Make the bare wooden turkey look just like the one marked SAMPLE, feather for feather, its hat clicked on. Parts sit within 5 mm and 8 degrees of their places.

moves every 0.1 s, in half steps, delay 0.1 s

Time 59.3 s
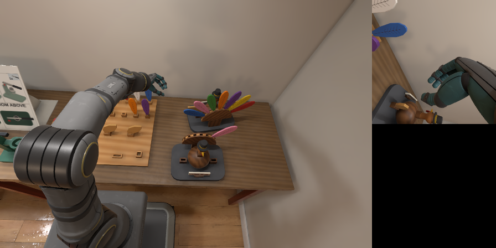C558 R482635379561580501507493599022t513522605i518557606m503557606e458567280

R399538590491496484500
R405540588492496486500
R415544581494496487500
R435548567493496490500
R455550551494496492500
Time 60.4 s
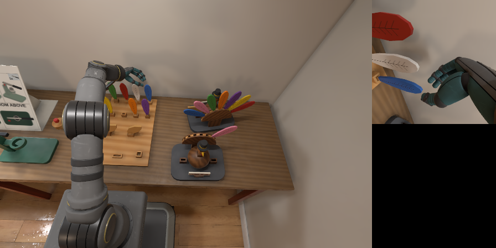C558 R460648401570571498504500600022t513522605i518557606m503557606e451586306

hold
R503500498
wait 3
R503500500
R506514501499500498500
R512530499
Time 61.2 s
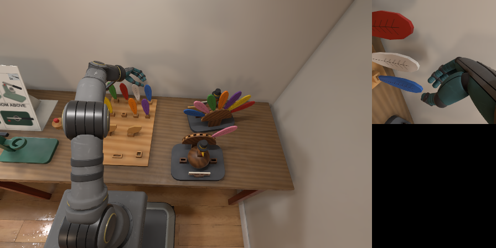C558 R461649401570571498504500600022t513522605i518557606m503557606e451586306

R516546499
R519552499500498500500
R519548499
R514540500
R510524500
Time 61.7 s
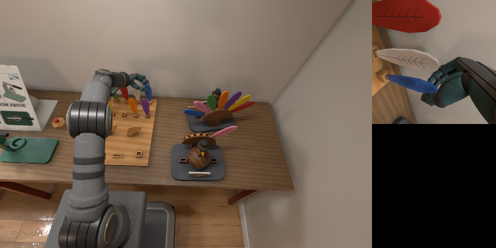C558 R464659401571571498503500600022t513522605i518557606m503557606e451589308

hold
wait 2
R502500499
hold
Rt501509500i500492500m500491500
hold
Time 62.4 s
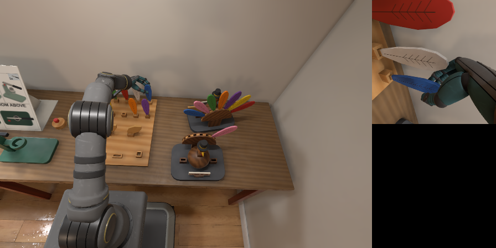C558 R465660401571571498503500600021t513522605i518557606m503557606e452589308

Rt501508500i500492500m500490500
Ri500494499m500495499
hold
Rt500502499m500498499
Rt499503499i500497499m500498499
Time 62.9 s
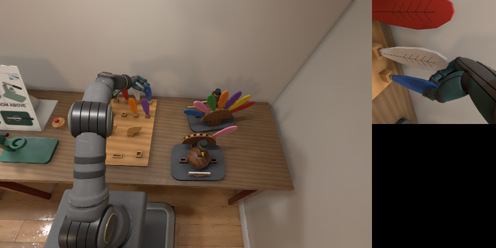C558 R465660401571571498503500600004t514530605i518547606m503546605e452589308

Rt499505499i500495499m500497499
Rt499506499i500494499m500497499
Rt499507498i499494499m500497499
Rt499508497i499494498
Rt499509497m501497499
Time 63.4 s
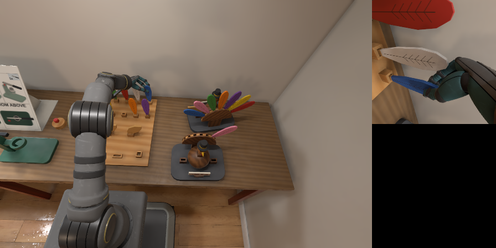C558 R465660401571571498503500600002t512531605i518545606m503546605e452589308

hold
hold
R500482500
R500464500
R500442500501500502500
R503424500501500504500e515474480
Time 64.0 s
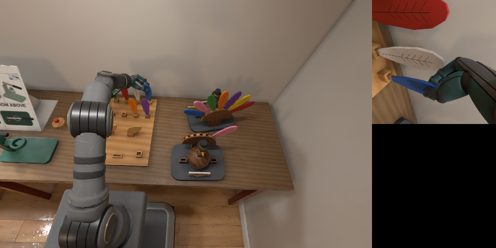C558 R464657401571571498503500600002t512531605i517545606m504545605e452587307

R504406499499500513500
R511392495499500520500
R532390475500500532500
R556398451502500538500
R583422427501500540500
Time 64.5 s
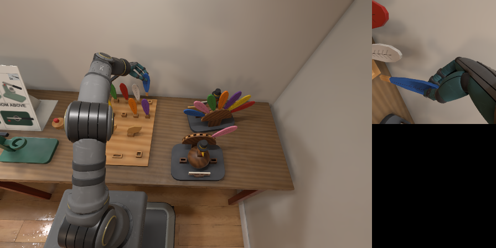C558 R467637399561580498503500600002t512531605i517545606m504546606e458578297

R597448412500500539500
R604466405499500537500
R608476403499500537500
R609480402499500537500
R612482402499500537500
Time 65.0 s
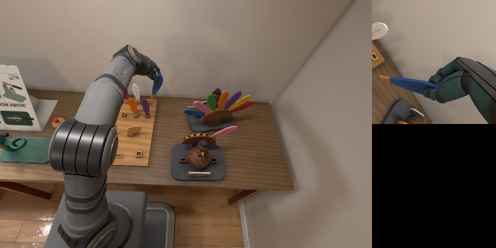C558 R484628382539592499502500600002t512531605i517545606m504546606e464568280

R612482402499500537500e531490429
R612482402499500537500
R609482402500500539500
R609482402502498538500
R609482402502498538500
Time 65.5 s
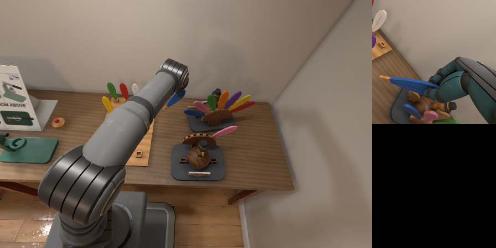C558 R506624362513599499502500600002t512531605i517545606m504546606e470566265

R611482401501500536500
R609482402501500536500
R606484407500500534500
R597486412498500533500
R584488424498498528500
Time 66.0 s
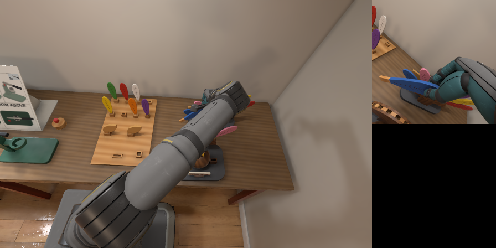C558 R530620339485599501501499600002t512531605i517545606m504546606e486573257

R557494448498500518500
R529498475
R508500494500500503500
hold
hold
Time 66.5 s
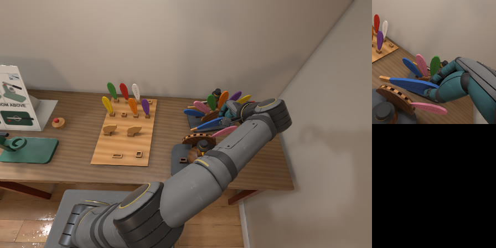C558 R539618331474597501501500600002t512531605i517545606m504546606e492577256

hold
hold
hold
R497500502
hold
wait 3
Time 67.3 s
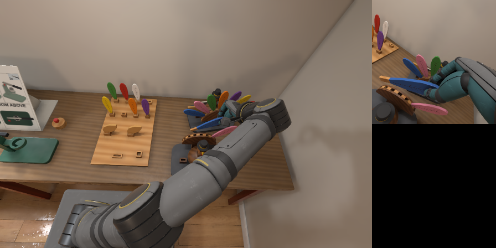C558 R539619331475597501501500600002t512531605i517545606m504546606e492577256

B499497500
B494486500
B488472500
B483460501
B480452501
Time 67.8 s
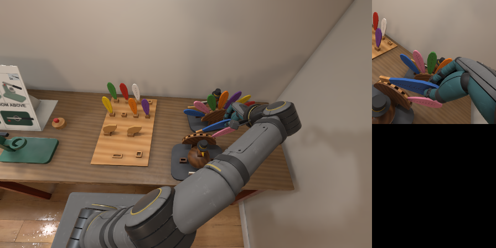C558 R546619327475597500501500600002t512531605i517545606m504546606e498577253

B479448501
B479450501
B482456501
B486467501
B492480500
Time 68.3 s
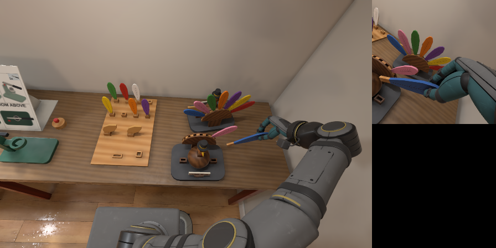C558 R572619316474597501500499600002t512531605i517545606m504546606e523577242

hold
hold
hold
hold
hold
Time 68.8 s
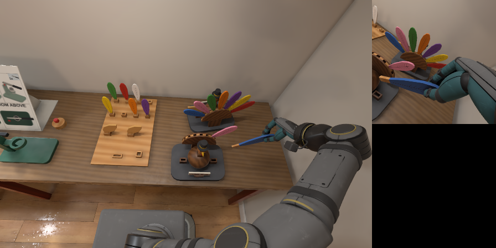C558 R574619315474597500500500600002t512531605i517545606m504546606e528577240

hold
hold
R500524522501502502500
R500550542503504500500
R500574563504506502500
R500584570504508502500
